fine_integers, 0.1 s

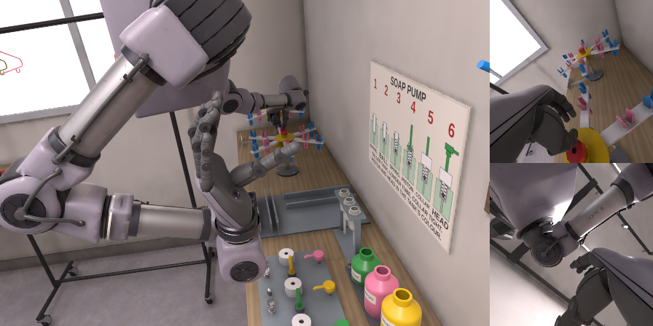R 71 -299 592, 60 -29 75, -75 12 65, 96, tips 15 -12 123, 26 105 124, 5 106 125, -16 106 122, -40 102 103. L 415 652 204, 0 2 -100, 25 -97 -2, 22, tips 13 -38 121, 23 -74 125, 5 -74 125, -11 -40 66, -27 -38 60. Base. Camera -25 -702 747, 17 88 -44, 96 -25 -14
7054,-29860,59168,7047,3445,12774,9600,1504,-1209,12305,2592,10548,12442,500,10636,12531,-1611,10622,12173,-3973,10204,10317,41470,65154,20414,-30987,-3973,-45,2154,1269,-3756,12075,2292,-7400,12517,500,-7421,12490,-1131,-4018,6610,-2706,-3768,5963,0,0,0

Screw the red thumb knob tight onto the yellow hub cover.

7023,-30144,59239,7020,3470,12765,9600,1499,-1201,12307,2592,10539,12445,500,10631,12533,-1610,10615,12175,-3972,10200,10320,40993,62696,19876,-31156,-4009,-13,5984,832,219,12279,2302,-7404,12515,500,-7472,12485,-1147,-3966,6579,-2707,-3767,5971,6,4,0
